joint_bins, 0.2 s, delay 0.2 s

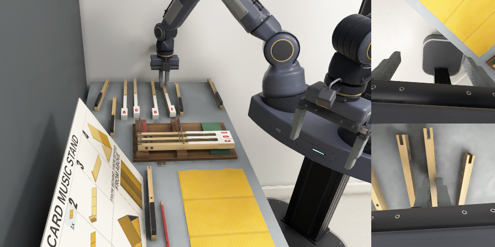R joints 52 34 -29 94 18 36 35, 186 -624 815, 0 0 -100, -85 53 0, 11. L joints -26 20 -9 99 -17 68 24, 428 144 1057, 0 0 -100, 0 -100 0, 110. Torso joints 530. Base. Camera 1021 337 1444, -60 -59 -54, -73 68 7

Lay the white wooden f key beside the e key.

115 111 125 134 113 136 122 0 128 128 128 128 128 128 128 255 128 128 128 128
